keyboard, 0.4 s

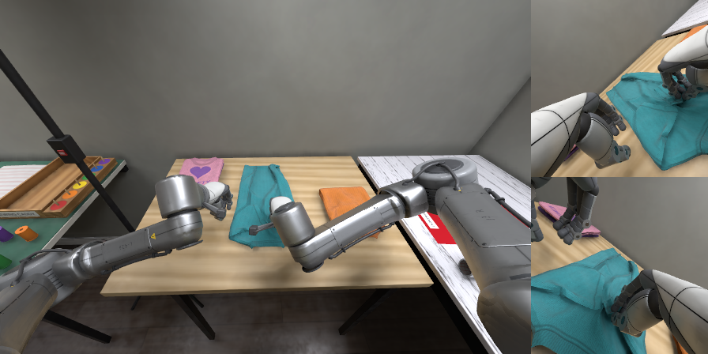R 35 530 393, 0 99 15, -5 -15 99, 0, tips 18 45 133, 25 61 135, 6 61 135, -11 56 131. L -133 479 395, 2 100 9, -24 9 -97, 26, tips 15 -29 134, 25 -71 136, 7 -71 135, -11 -72 132. Base. Camera 561, 0 65 76, 100 0 0

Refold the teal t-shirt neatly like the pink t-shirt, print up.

R> d5 r17 s1 q2 thumb 0 1 0 index 0 -1 0 middle 0 -1 -1 ring 0 -1 0
